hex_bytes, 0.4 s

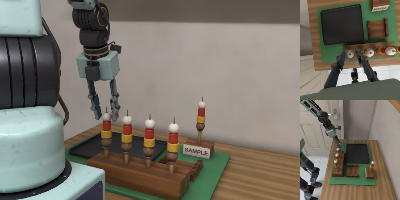R -120 226 830, 9 94 32, 97 0 -26, 41. Base. Camera 1256, 1 22 98, 100 -3 0

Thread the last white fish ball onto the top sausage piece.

7BA7BF4D980768F7FFB3D800800800
